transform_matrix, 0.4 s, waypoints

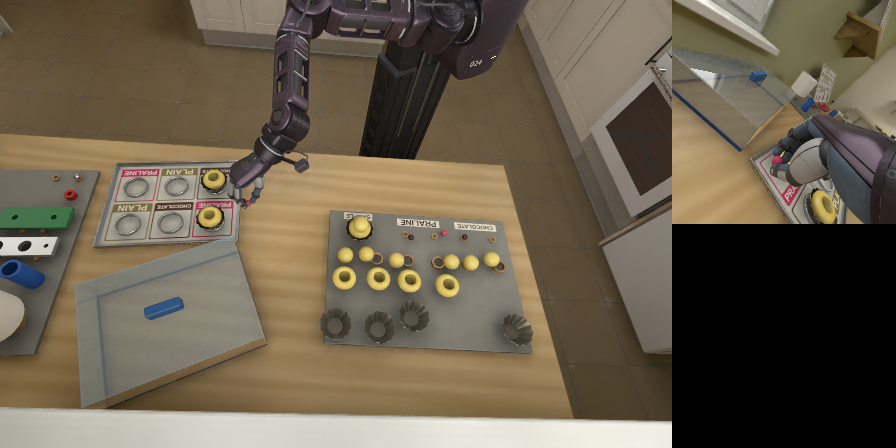R 197 -719 119, 11 -17 -98, -1 -99 17, 7, tips 13 30 105, 20 50 105, 5 49 105, -8 36 49, -18 34 45. Base. Camera 628 -788 770, -39 29 -87, 48 87 7
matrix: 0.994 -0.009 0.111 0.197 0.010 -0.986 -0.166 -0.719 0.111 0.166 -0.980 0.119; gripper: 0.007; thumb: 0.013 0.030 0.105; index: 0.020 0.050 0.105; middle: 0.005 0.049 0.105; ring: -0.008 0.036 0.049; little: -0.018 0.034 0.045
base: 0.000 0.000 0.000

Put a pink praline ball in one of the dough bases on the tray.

matrix: 0.970 -0.226 0.092 0.147 -0.205 -0.959 -0.195 -0.799 0.133 0.170 -0.976 0.106; gripper: 0.000; thumb: 0.014 0.038 0.102; index: 0.019 0.046 0.105; middle: 0.005 0.047 0.104; little: -0.018 0.035 0.045
